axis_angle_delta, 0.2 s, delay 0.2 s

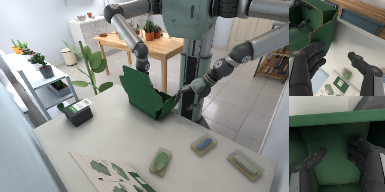R 463 -30 820, -1 0 -100, -100 8 1, 49, tips 0 -35 145, 23 33 147, 0 32 147, -23 32 147. L 461 220 913, 34 -51 -79, -8 82 -57, 50, tips 0 35 145, 23 -32 147, 0 -33 147, -23 -33 147. Base. Camera 999 487 1386, -58 -57 -58, -66 75 -9

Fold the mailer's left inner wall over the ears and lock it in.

right position: -0.1 0.0 -1.2; rotation: 0.49 0.38 0.79 0.1; gripper: 6.0; thumb: 0.0 -0.5 0.1; index: 0.0 -0.3 0.0; middle: 0.0 0.5 0.1; ring: 0.0 0.5 0.1
left position: -0.1 -5.7 0.6; rotation: 0.73 0.66 -0.18 5.8; gripper: 5.0; thumb: 0.0 0.0 0.0; index: 0.0 -0.2 0.0; middle: 0.0 0.0 0.0; ring: 0.0 0.0 0.0
base: 0.0 0.0 0.0
